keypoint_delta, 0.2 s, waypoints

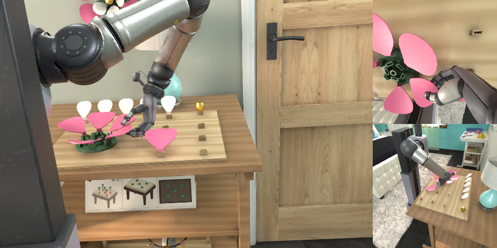R -198 368 990, -77 30 -57, 30 95 10, 17, tips 13 24 105, 18 54 105, 3 54 105, -11 55 102. Base. Camera 1237, -2 35 94, 100 7 0

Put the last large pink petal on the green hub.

R506496503499497500503505500t500499500i500500500m500500500r500500500 B500500500
